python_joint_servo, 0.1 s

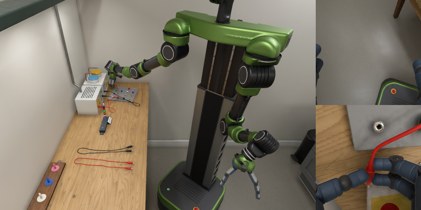R joints 93 47 36 -35 -58 -109, 0 -917 16, 6 -11 -99, 86 51 0, 2, tips 0 -8 124, 12 11 130, -12 10 129. L joints 44 -17 144 45 -113 70, 361 359 153, 47 25 -85, 22 -96 -16, 126, tips 0 75 145, 12 -74 147, -12 -74 147. Torso joints 665. Base. Camera 1005 406 961, -64 -51 -58, -64 77 3
right.servo_j([1.624, 0.821, 0.625, -0.603, -1.012, -1.906])
right.gripper.move(0.002)
right.move_thumb(0.000, -0.008, 0.124)
right.move_index(0.012, 0.011, 0.130)
right.move_middle(-0.012, 0.010, 0.129)
left.servo_j([0.762, -0.301, 2.515, 0.794, -1.978, 1.216])
left.gripper.move(0.126)
left.move_thumb(0.000, 0.075, 0.145)
left.move_index(0.012, -0.074, 0.147)
left.move_middle(-0.012, -0.074, 0.147)
torso.move(0.665)
base.move(0.000, 0.000, 0.000)

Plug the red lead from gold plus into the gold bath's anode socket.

right.servo_j([1.636, 0.762, 0.792, -0.564, -1.096, -1.986])
right.gripper.move(0.000)
right.move_thumb(0.000, 0.004, 0.117)
right.move_index(0.012, -0.003, 0.121)
right.move_middle(-0.012, -0.004, 0.121)
left.servo_j([0.761, -0.302, 2.515, 0.793, -1.977, 1.215])
base.move(0.000, 0.000, 0.001)
